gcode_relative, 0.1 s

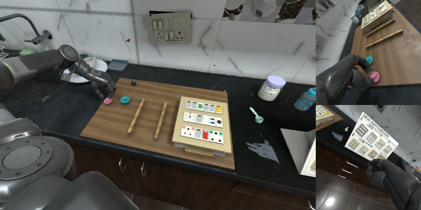R 320 -458 222, 0 0 -100, 96 27 0, 0, tips 33 78 95, 28 110 121, 5 40 64, -10 38 59, -22 38 55. L 336 579 62, 0 1 -100, -70 71 1, 23, tips 15 -28 124, 23 -66 125, 6 -66 125, -10 -40 66, -22 -39 60. Base. Head 38 44. Camera 68 51 540, 54 44 -72, 61 -79 -2

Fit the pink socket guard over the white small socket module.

T2 G91 G1 X-0.9 Y0.7 Z-2.9 A-0.4 B-0.3 C1.0 S23.5
